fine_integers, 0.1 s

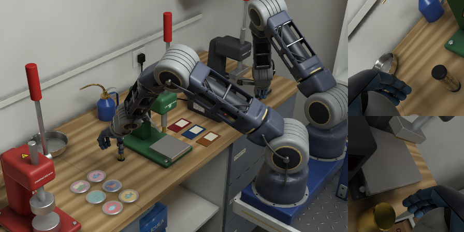R 598 -415 969, 0 0 -100, 40 -92 0, 64, tips 13 1 104, 18 78 105, 3 78 105, -10 78 102. L 797 224 985, 0 -5 -100, -100 -1 0, 48, tips 13 -9 104, 18 -69 105, 4 -70 105, -10 -70 102. Camera -231 1143 1982, 54 -65 -53, -77 -64 1
59771,-41494,96906,-30725,-6401,29,6395,1276,115,10420,1771,7763,10548,337,7778,10536,-1049,7814,10227,79680,22374,98451,22041,-21881,581,4778,1267,-924,10441,1759,-6939,10537,352,-6985,10540,-1045,-7006,10223

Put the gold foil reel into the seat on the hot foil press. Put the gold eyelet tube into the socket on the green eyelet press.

61059,-41933,94917,-30734,-6410,11,6404,1306,86,10452,1764,7722,10541,338,7796,10537,-1051,7849,10234,81887,20498,96843,21279,-22255,859,4802,1281,-847,10443,1763,-6889,10543,348,-6995,10537,-1048,-6989,10222
